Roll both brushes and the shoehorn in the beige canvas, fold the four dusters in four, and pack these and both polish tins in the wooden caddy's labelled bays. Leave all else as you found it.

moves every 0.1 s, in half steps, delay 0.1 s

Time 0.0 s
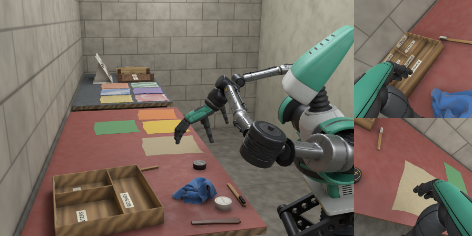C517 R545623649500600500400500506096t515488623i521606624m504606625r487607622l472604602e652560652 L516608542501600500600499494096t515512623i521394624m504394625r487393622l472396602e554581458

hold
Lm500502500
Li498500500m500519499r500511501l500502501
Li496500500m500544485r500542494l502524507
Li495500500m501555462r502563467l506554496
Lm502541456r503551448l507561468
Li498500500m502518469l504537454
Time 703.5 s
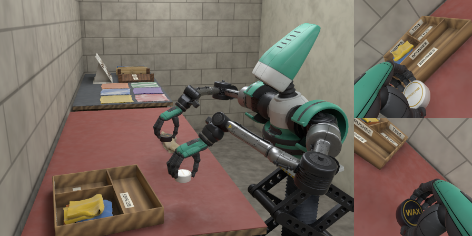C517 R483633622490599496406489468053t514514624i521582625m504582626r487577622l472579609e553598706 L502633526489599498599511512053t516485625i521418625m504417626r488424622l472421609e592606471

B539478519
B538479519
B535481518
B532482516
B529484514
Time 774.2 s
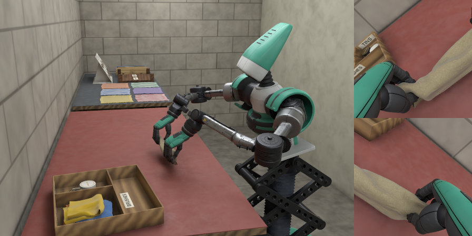C517 R483650644503599490406500467001t513542622i522558625m505558625r487552622l472554609e530611738 L496650598499599510599500513000t515453622i521442626m504447624r488449622l473447609e580615534

B503509502
B503509502
B503508502
B502507502
B502506501
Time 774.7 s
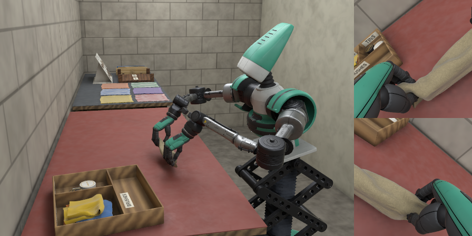C517 R483650638504599491406500466001t513542622i522558625m505558625r487552622l472554609e529611733 L496650592499599510599500513000t515453622i521442626m504447624r488449622l473447609e580615528

B502505501
B501504501
hold
hold
B501501500
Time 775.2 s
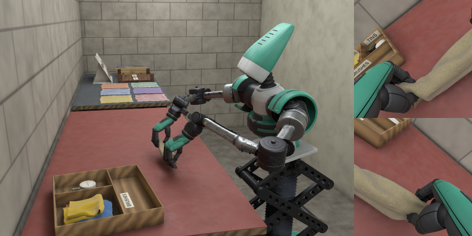C517 R483650636504599491406500466001t513542622i522558625m505558625r487552622l472554609e529611731 L496650590499599510599500514000t515453622i521442626m504447624r488449622l473447609e580615527

B501503500
B502504501
B502506502
B502507502
B502508501
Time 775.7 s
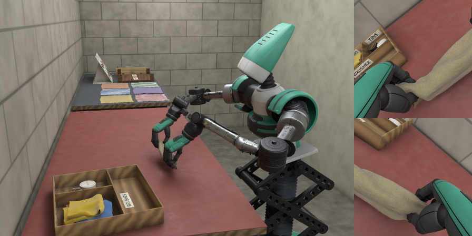C517 R482650633504599490406500466001t514542622i522558625m505558625r487552622l472554609e528611728 L496650587499599510599500514000t515453622i521442626m504447624r488449622l473447609e581615524

B503509501
B503509502
B503509502
B503510502
B503510502
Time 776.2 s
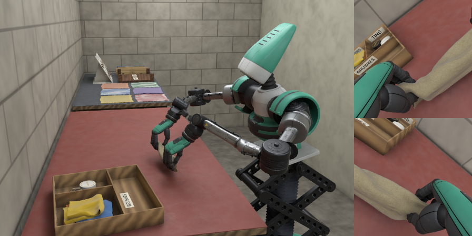C517 R482650626504599490406500465001t514542622i522558625m505558625r487552622l472554609e528611722 L496650581499599510599500515000t515453622i521442626m504447624r488449622l473447609e581615518

B503509502
B503508502
B503507502
B502506501
B501504501
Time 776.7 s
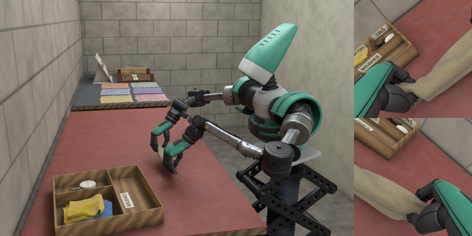C517 R482650621504599491407500465001t514542622i522558625m505558625r487552622l472554609e527611717 L496650576499599510599500515000t515453622i521442626m504447624r488449622l473447609e582615513

B501503501
hold
B500501500
B500502500
B501503500
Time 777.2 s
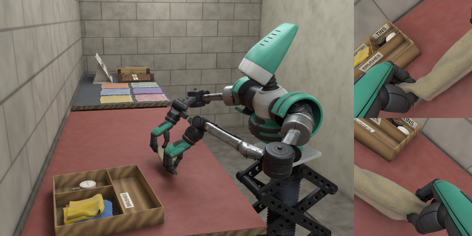C517 R482650620504599490407500464001t514542622i522558625m505558625r487552622l472554609e526611715 L496650574499599510599500515000t515453622i521442626m504447624r488449622l473447609e582615512

B502504501
B502506502
B502507502
B503508501
B503509502
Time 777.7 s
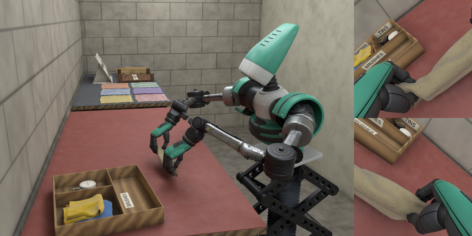C517 R482650615504599491407500464001t514542622i522558625m505558625r487552622l472554609e526611711 L496650570499599510599500516000t515453622i521442626m504447624r488449622l473447609e582615509

B503510502
B503509502
B503509502
B503509502
B503509502
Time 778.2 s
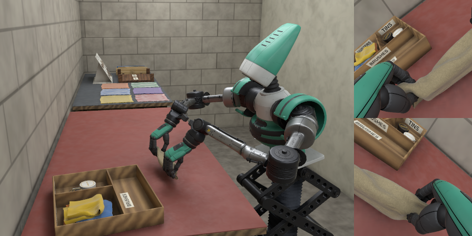C517 R482650609504599491407500463001t514542622i522558625m505558625r487552622l472554609e525611705 L496650564499599510599500517000t515453622i521442626m504447624r488449622l473447609e583615503

B503508502
B502507501
B502506501
B501505501
B501503501
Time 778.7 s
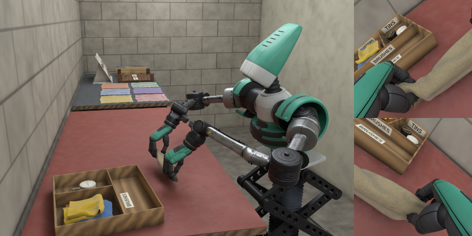C517 R482650604504599491407500463001t514542622i522558625m505558625r487552622l472554609e524611701 L497650559498599510599500517000t515453622i521442626m504447624r488449622l473447609e583615499

hold
B501501500
B501502500
B501503501
B501505501
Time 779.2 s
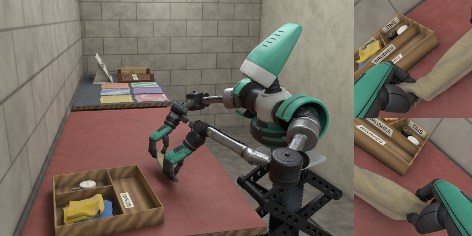C517 R481650603504599491407500463001t514542622i522558625m505558625r487552622l472554609e524611700 L497650558499599510598500517000t515453622i521442626m504447624r488449622l473447609e583615498

B502506501
B502507501
B502508502
B503509502
B503509502
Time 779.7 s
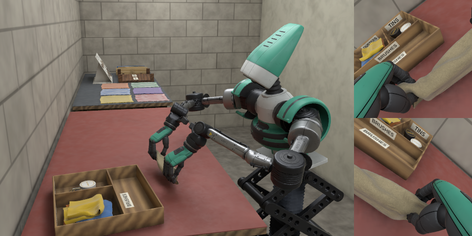C517 R482650598504599491408500462001t514542622i522558625m505558625r487552622l472554609e524611695 L497650553498599510598500518000t515453622i521442626m504447624r488449622l473447609e584615493

B503510502
B503510502
B503509502
B503508502
B503508502
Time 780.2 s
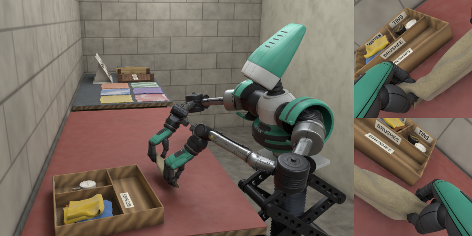C517 R482650591504599491408500461001t514542622i522558625m505558625r487552622l472554609e523611689 L497650547498599510598500519000t515453622i521442626m504447624r488449622l473447609e585615488

B503507501
B502506501
B501504501
B501503501
hold
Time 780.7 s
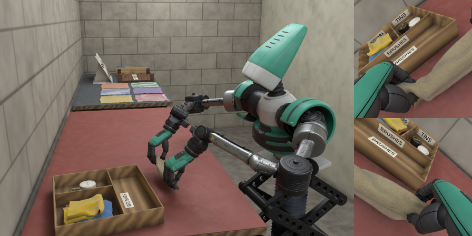C517 R482650588504599491408500461001t514542622i522558625m505558625r487552622l472554609e522611685 L497650543498599510598500519000t515453622i521442626m504447624r488449622l473447609e585615484

hold
B500502500
B501504501
B502505501
B502506501
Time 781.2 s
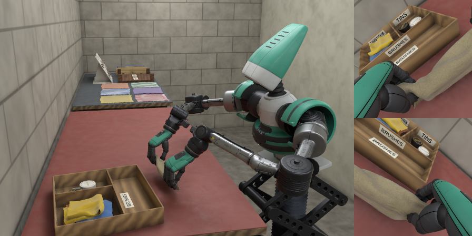C517 R482650586504599491408500461001t514542622i522558625m505558625r487552622l472554609e522611684 L498650541498599510598500519000t515453622i521442626m504447624r488449622l473447609e585615483

B502507502
B503508502
B503509502
B503510502
B503510502
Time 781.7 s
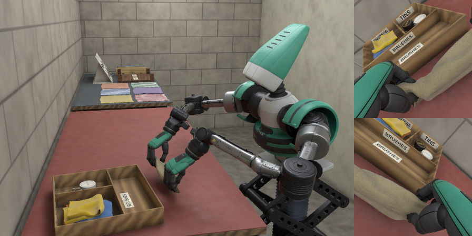C517 R482650580504599491408500460001t514542622i522558625m505558625r487552622l472554609e522611678 L498650536498599510598500520000t515453622i521442626m504447624r488449622l473447609e586615478

B503509502
B503509502
B503509502
B503508502
B502507501
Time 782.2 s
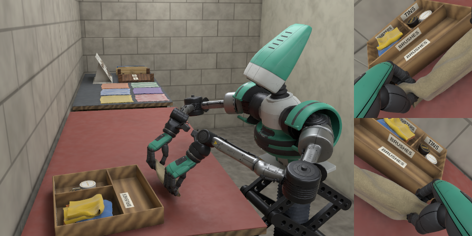C517 R482650574504599491409500459001t514542622i522558625m505558625r487552622l472554609e521611672 L498650529498599510598500521000t515453622i521442626m504447624r488449622l473447609e587615472

B502506501
B501504501
B501503501
hold
B501502500
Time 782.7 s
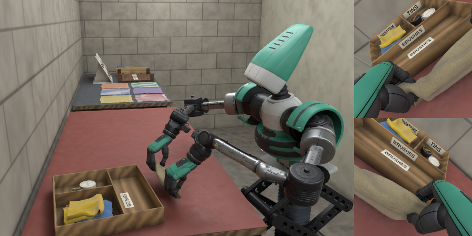C517 R482650571504599491409500459001t514542622i522558625m505558625r487552622l472554609e521611669 L499650527498599510598500521000t515453622i521442626m504447624r488449622l473447609e588615470

B501504501
hold
hold
hold
hold
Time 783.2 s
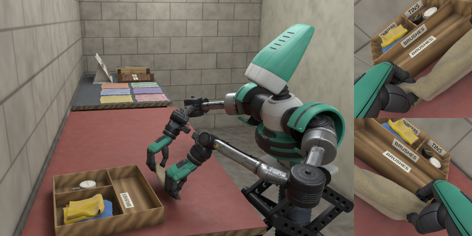C517 R482650570504599491409500459001t514542622i522558625m505558625r487552622l472554609e521611668 L499650525498599510598500521000t515453622i521442626m504447624r488449622l473447609e588615469

hold
hold
hold
hold
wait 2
R500500500
